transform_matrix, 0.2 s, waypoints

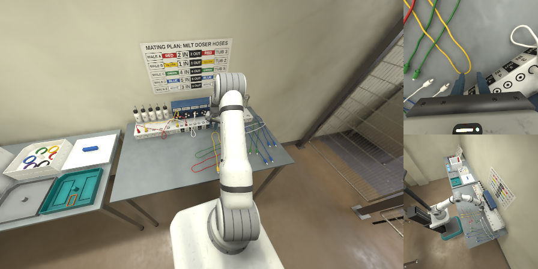R 654 -163 62, 0 0 -100, 64 77 0, 28. Base. Head -17 47. Camera 0 127 747, 65 -20 -73, -29 -96 0
matrix: -0.772 0.636 0.005 0.654 0.636 0.772 -0.005 -0.163 -0.007 -0.001 -1.000 0.062; gripper: 0.028
base: 0.000 0.000 0.000
head: -0.299 0.821

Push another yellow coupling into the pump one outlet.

matrix: -0.772 0.635 0.005 0.646 0.635 0.772 -0.005 -0.156 -0.007 -0.001 -1.000 0.040; gripper: 0.016
head: -0.298 0.818
